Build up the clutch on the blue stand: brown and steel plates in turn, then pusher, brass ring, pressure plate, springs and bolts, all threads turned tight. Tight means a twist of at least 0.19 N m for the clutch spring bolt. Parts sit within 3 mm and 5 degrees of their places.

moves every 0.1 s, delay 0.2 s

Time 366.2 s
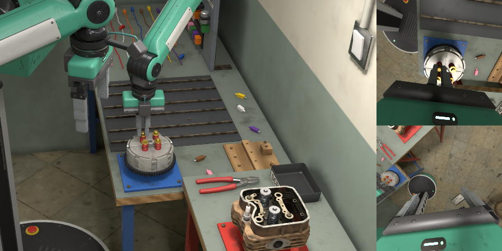C534 R465663493500600500480500402110e385634454 L482757612500600500599500515010e519651679

L500493501
L500489502499496500500
L499491502499478499500
L498496502500458500500
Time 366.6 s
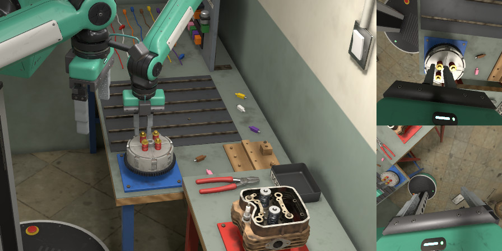C534 R466663493500600500480500402110e385634454 L482756611499600500599500515023e519650679

L499500501500448501500
L500501500500446500500
L500500501500446500500
L499499501500445500500e497519511
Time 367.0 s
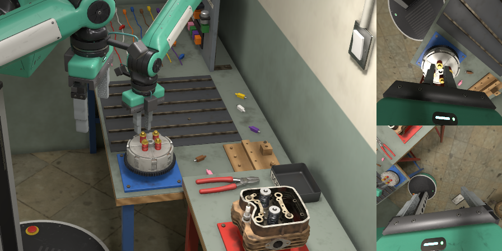C534 R466663493500600500480500402110e385634454 L482754612500600500572500569023e519654684

L499500501500445500500
L498500501500446500500
L499500501500446500500
L500500501500445500500e495520510
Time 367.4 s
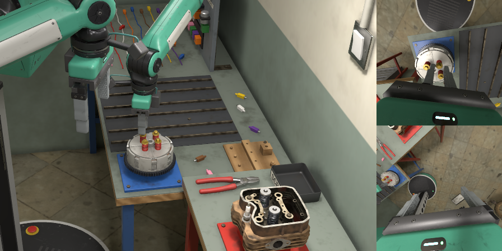C534 R466663493500600500480500402110e385635454 L482754611500600500500500600023e517663689

L500500501500445500500
L499500501500446500500
L499500501500446500500
L499500501500446500500e493519509
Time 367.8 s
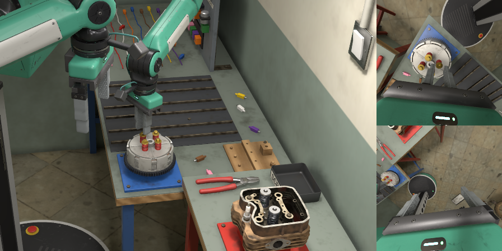C534 R466663493500600500480500402110e385635454 L482754612500600500427500569023e515672694

L499500502500447500500
L499500501500446500500
L499500501500446500500
L500499501500445500500e491519506
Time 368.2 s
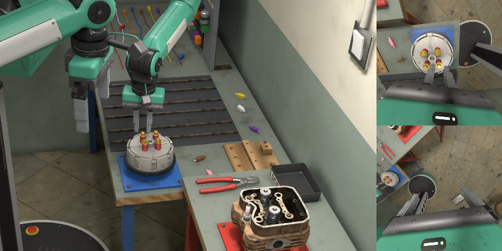C534 R466663493500600500480500402110e385634454 L482754612500600500400500496023e512681697

L500499501500446500500
L500500501500446500500
L499500501500446500500
L499500501500445500500
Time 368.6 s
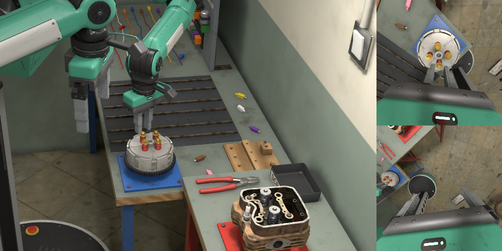C534 R466663493500600500480500402110e385635454 L482754611499600500434500425023e507690700

L499500501500445500500e488520503
L499500501500450500500
L500499497500469500500
L501499492500489500500
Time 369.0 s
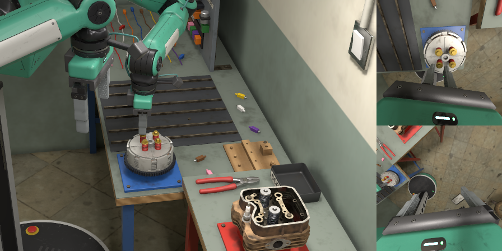C534 R466663493500600500480500402110e385635454 L482754612500600500509500400023e502699702

L502499485
L503500481
L503499484
L502500490
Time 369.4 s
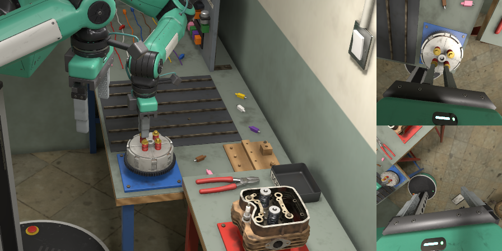C534 R466663493500600500480500402110e385635454 L483754607500600500527500404023e501703699

L500504496
L499507499500500500494
L499506501
L499504501
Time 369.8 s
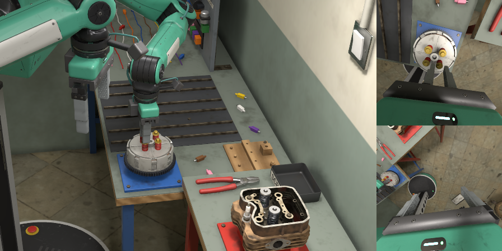C534 R466663493500600500480500402110e385635454 L484756603500600500527500404023e501704694

hold
hold
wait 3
L500500501500500500483
hold
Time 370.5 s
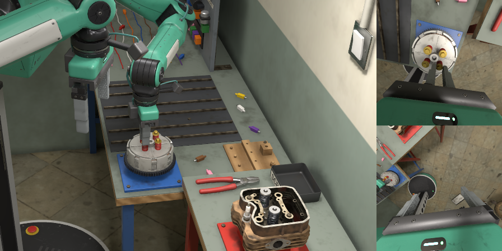C534 R466663493500600500480500402110e385635454 L484757602500600500527500404017e501705694

hold
hold
L499503501
L499510501
L499513501499512500500
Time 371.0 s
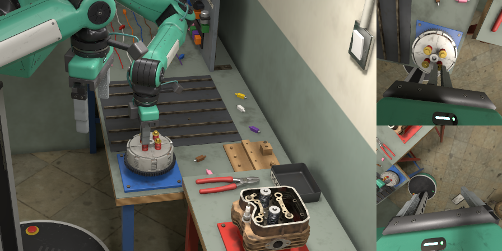C534 R466663493500600500480500402110e385635454 L484757602499600500527501404009e501705693

L499514501499534500500
L499513501500551500500e513481497
L500513501500557500500e514478495
L501513500499557500500e512480496
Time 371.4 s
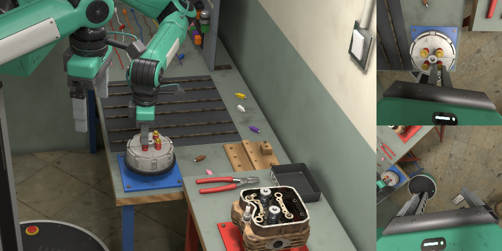C534 R465663493501600500480500402110e385634454 L484758603500600500495500400010e502702693

L500513500499557500500
L500513500499557500500
L499513500499557500500
L499513500500545500500
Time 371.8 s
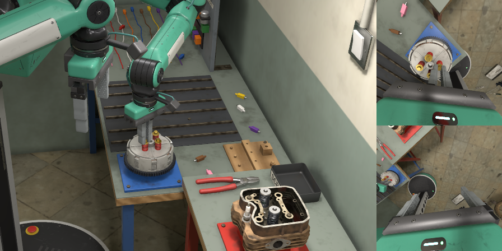C534 R465663494500600500480500402110e385634454 L484758603500600500424500435009e509692691

L499513500500524501500
hold
hold
L498506501499501500513
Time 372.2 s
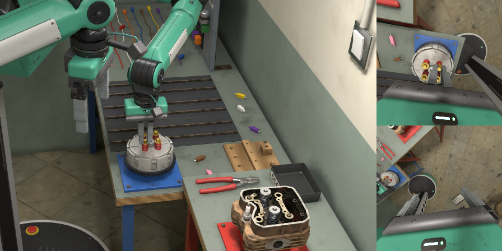C534 R465663493500600500480500402110e385634454 L484758603500600501402500481010e512685689

L498499501
L500493501
L500488502
L502491507
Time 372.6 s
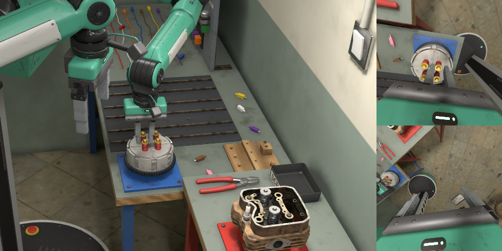C534 R466663493500600500480500402110e385635454 L484757602500600500402500482023e512685689

L505496512
L511499519e500490519
L516500525
L514500522
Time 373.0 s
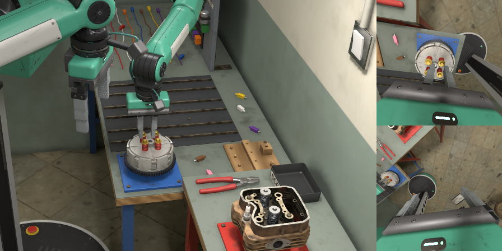C534 R466663493500600500480500402110e385635454 L486754606500600500402500482023e512683692

L508500515
L504504508
L501507503500500500494
L499507501
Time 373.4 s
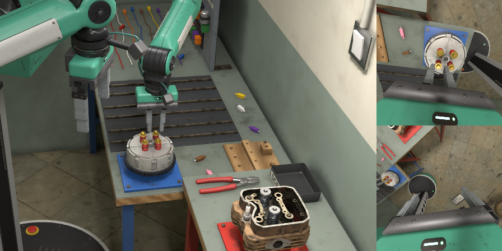C534 R466663493500600500480500402110e385635454 L491755614500600500402500482023e511679701

L499504501
L499502501
hold
hold
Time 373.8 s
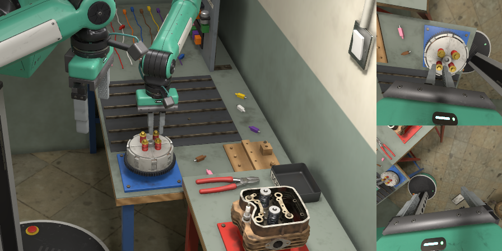C534 R466663493500600500480500402110e385635454 L491757614500600500402500482017e511680702

hold
hold
hold
L500500501500500500483
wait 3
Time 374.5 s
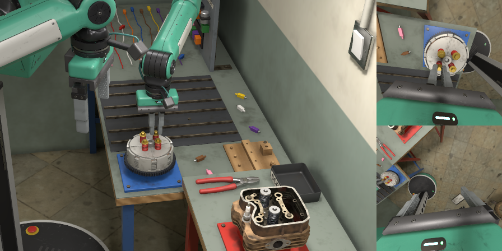C534 R466663493500600500480500402110e385635454 L491757614500600500402500482010e511680702

L499503501
L499510501
L499514501500512500500
L499514501500534500500
L499514501500550500500e506489491
L499514502500556500500e507485490
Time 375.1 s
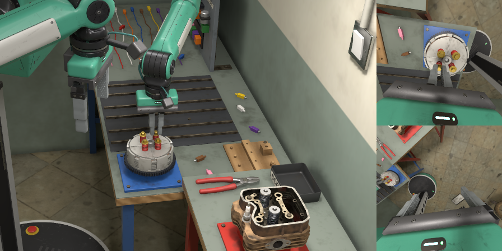C534 R465663493501600500480500402110e385634454 L491757614500600500401500488010e511680701

L499514502499557500500e506486491
L499514502500558500500e506487491
L500514502500558500500e505488487
L500514503500558500500e505486488
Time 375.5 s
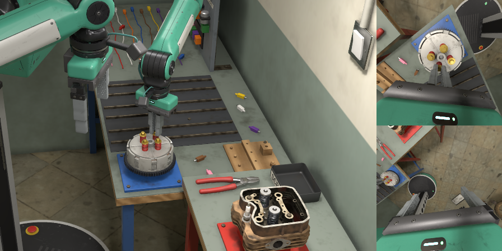C534 R465663493500600500480500402110e385634454 L491757613500600500420500560009e514672698

L501514503500546500500
L502514502500523500500
hold
L502514502499501500500
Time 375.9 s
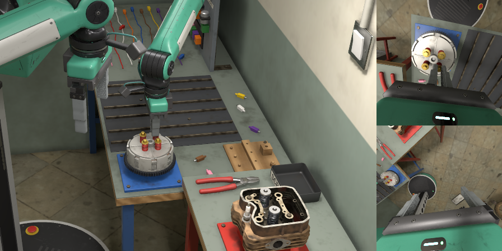C534 R465663493501600500480500402110e385634454 L491757613500600500485500599009e517664693

hold
hold
L502507502500499500514
L502500502
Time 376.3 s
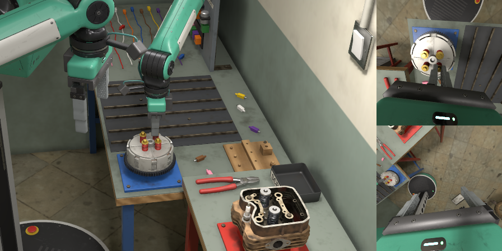C534 R465663493500600500480500402110e385634454 L491757613500600500491500600009e517663694

L501494502
L499487502500497500500
L497489501500480500500
L498495501500462500500
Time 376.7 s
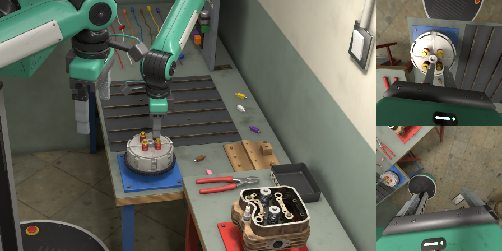C534 R466663493500600500480500402110e385634454 L492757614500600500490500600023e517663694

L499500501500453500500
L500501501500451500500
L500500501500451500500e496514506
L499499501500451500500
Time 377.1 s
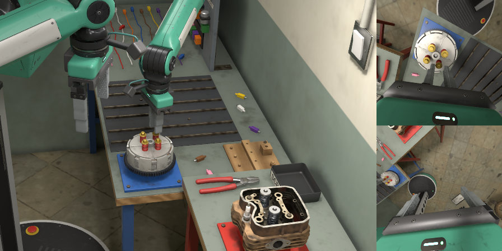C534 R465663493500600500480500402110e385635454 L491754614500600500446500584023e516666697

L499499501500452500500
L499500501500452500500
L500500501500451500500
L500500500500455500500e496513504
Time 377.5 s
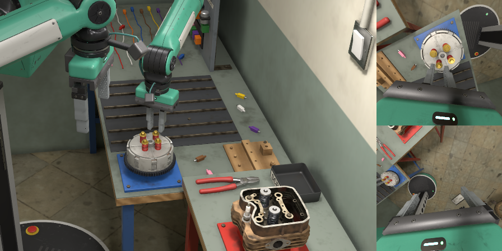C534 R466663493500600500480500402110e385635454 L491754614500600500404500528023e513673700

L500500497500471500500
L500500493
L502500486
L504499481
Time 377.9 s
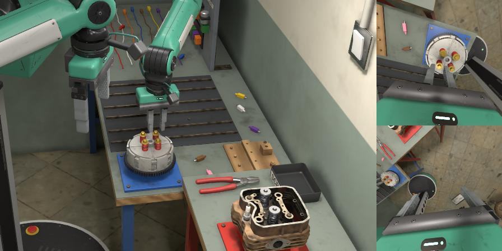C534 R466663493500600500480500402110e385635454 L492754613500600500405500468023e512678701

L503499483
L502500489
L500504496
L500508500499500500494
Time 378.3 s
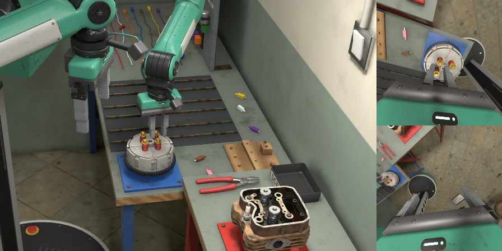C534 R466663493500600500480500402110e385635454 L493754606500600500406500466023e513679694

L499507502
L499504501
hold
L500500501
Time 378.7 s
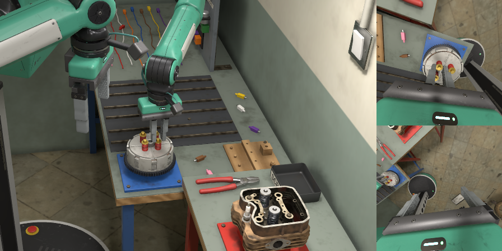C534 R466663493500600500480500402110e385635454 L493757605499600500406499467017e513681693

hold
hold
hold
hold
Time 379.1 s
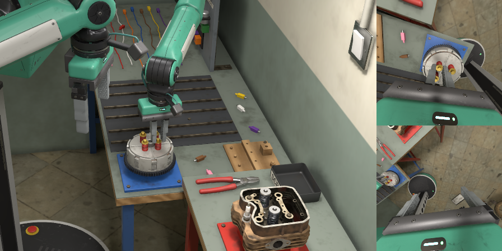C534 R466663493500600500480500402110e385635454 L494757605499600500406499467017e513681693

L499499501500500500483
hold
hold
hold
L500504501
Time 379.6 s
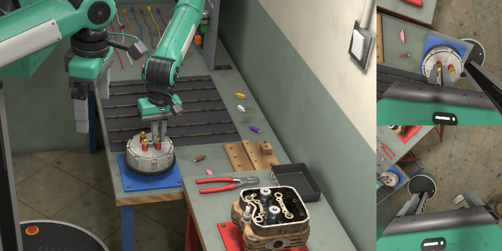C534 R466663493500600500480500402110e385635454 L493757605499600500406499467009e513681693

L500511501
L500514501500512499500
L500514501500534500500
L500514501500551500500e505488490
L500514502500557500500e506485491
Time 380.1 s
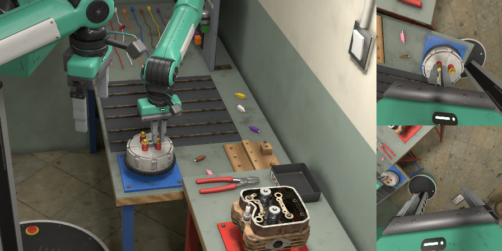C534 R465663493501600500480500402110e385634454 L493758605501600500404500472010e513681692

L500514502500557500500e505487491
L500514502499557500500e504488492
L500514502499557500500
L501514502500557500500
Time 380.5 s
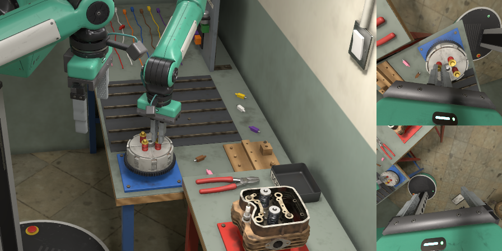C534 R465663493500600500480500402110e385634454 L493757604500600501412500548009e516673689

L501514502500545500500
L502514502499523500500
hold
hold
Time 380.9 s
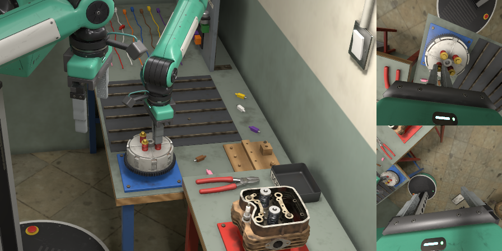C534 R465663493501600500480500402110e385634454 L493757604500600500469500595010e517666685

hold
L502507501500500500513
L502500502
L501494502
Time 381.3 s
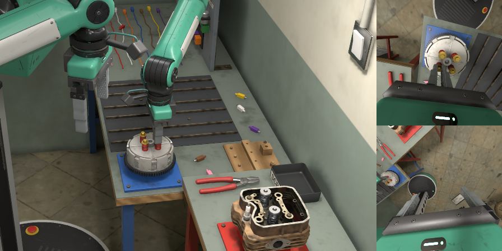C534 R465663493500600500480500402110e385634454 L493758604500600500475500597010e518665686

L498489503
L492490505
L487495508
L481499513
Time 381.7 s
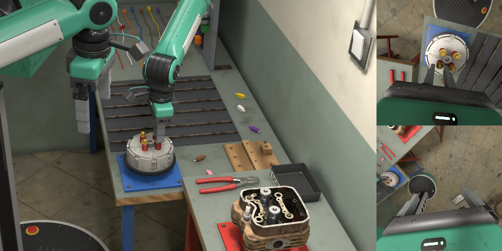C534 R466663493500600500480500402110e385634454 L493755605500600500475500597023e518664686

L476500517e499500505
L478500515
L485500510
L492505506
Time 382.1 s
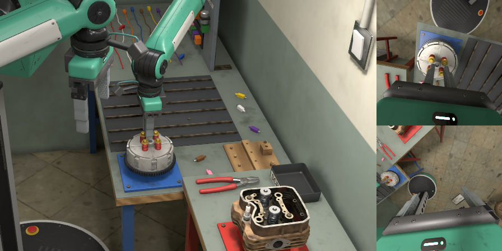C534 R466663493500600500480500402110e385635454 L485754610500600500475500597023e517663689

L497508503500500500494
L499507501
L500504501
hold
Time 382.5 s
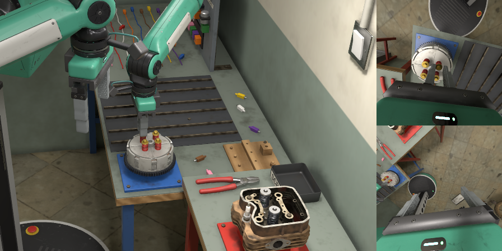C534 R466663493500600500480500402110e385635454 L482756612500600500475500597017e517665690

L499501501
hold
hold
hold
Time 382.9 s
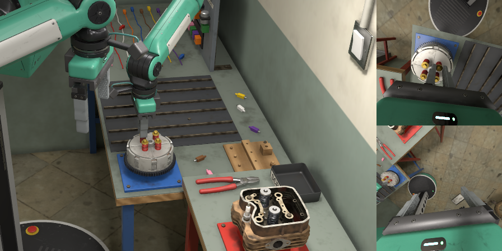C534 R466663493500600500480500402110e385635454 L482757612500600500475500597017e517666690

hold
L499499501500500500483
hold
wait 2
L499503502
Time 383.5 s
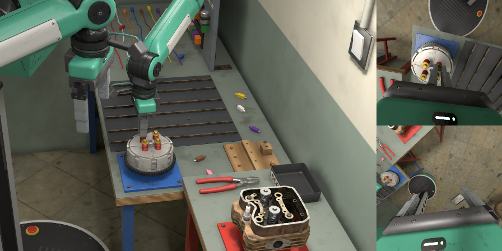C534 R466663493500600500480500402110e385635454 L482757611500600500475500597009e517666689

L499510502
L499514501500512500500
L499514502500534500500
L500514501500550500500
L500514501500557500500e504484482
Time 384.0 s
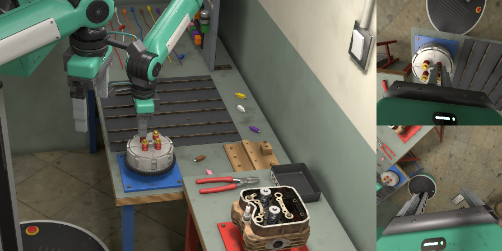C534 R465663493501600500480500402110e385634454 L482757611500600500487500599009e517665689

L500514501500558500500e503484480
L500514501500558500500e502484478
L500514500499558500500e501491484
L500514500499558500500e500502492
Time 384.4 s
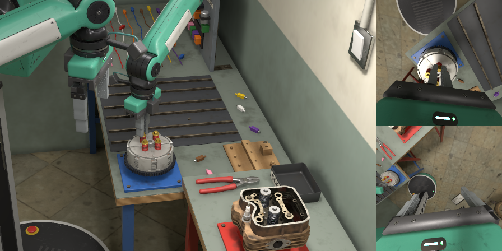C534 R465663493500600500480500402110e385634454 L482757612500600500562499578010e519656683

L499514500499545500500e500506494
L499514500499523500500
hold
L498514500500502501500
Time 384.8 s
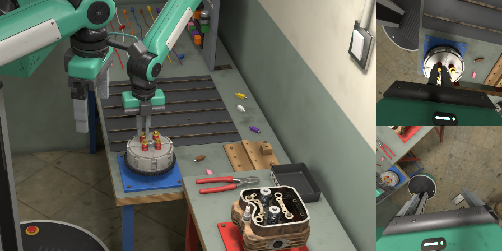C534 R465663493500600500480500402110e385635454 L482757612501600500598499520010e519650679

hold
hold
L498507500500501501514
L498500500
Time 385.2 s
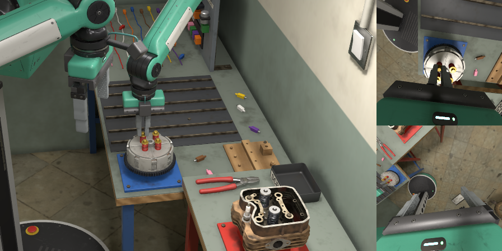C534 R465663493500600500480500402110e385635454 L482757612500600500598500517010e519650678

L498494500
L500489501499497500500
L499491502499479500500
L498496502500461500500
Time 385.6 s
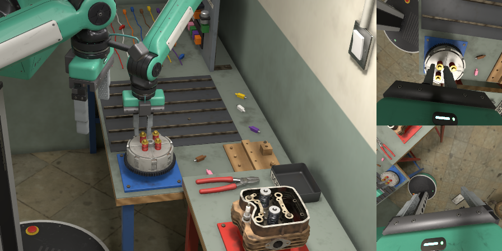C534 R466663493500600500480500402110e385635454 L482756611500600501599500517024e519649678

L499499502500452500500
L500500501500450500500
L499500501500449500500
L499500501500449500500e497519510
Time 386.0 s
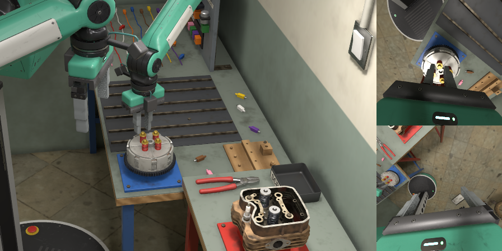C534 R466663493500600500480500402110e385635454 L482754612500600500574500568024e519653683

L499500501500450500500
L500500501500453500500
L503501502500470500500
L508500503
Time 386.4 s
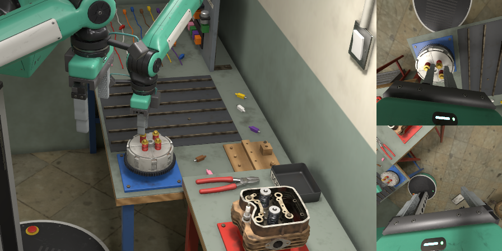C534 R466663493500600500480500402110e385634454 L482754612500600500508500600024e518661688

L515500504
L519499505499500500500
L516499505
L511500504
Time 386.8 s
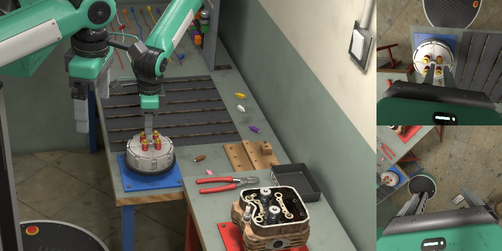C534 R466663493500600500480500402110e385635454 L487754613500600500490500600024e517663692

L505504502e500499498
L501508501500500500494
L499507501
L499504501
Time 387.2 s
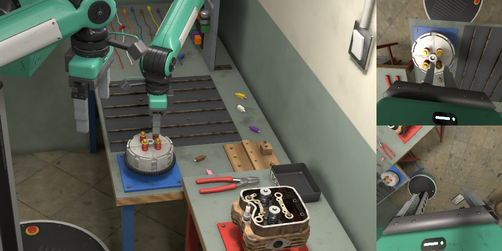C534 R466663493500600500480500402110e385635454 L491756614500600500490500600022e517662695

hold
hold
hold
hold
L499500501500500500483
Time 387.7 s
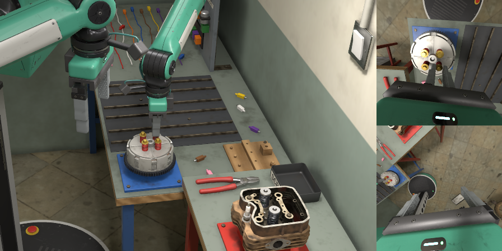C534 R466663493500600500480500402110e385635454 L491757614500600500490500600018e517663694

hold
hold
hold
L499503502
L499510502
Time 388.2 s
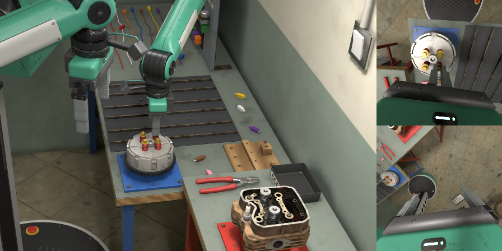C534 R466663493500600500480500402110e385635454 L491757614500600500490500600009e517663694

L499514501500511500500
L499514502500530500500
L500514502500545500500
L500514501500551500500e504488486
L500514501500552500500
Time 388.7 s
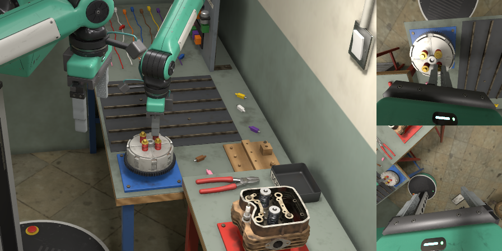C534 R465663493501600500480500402110e385634454 L491757614500600500509500600009e517662693

L500514501500552500500
L500514501499552500500
L499514501499551500500
L499514501500540500500
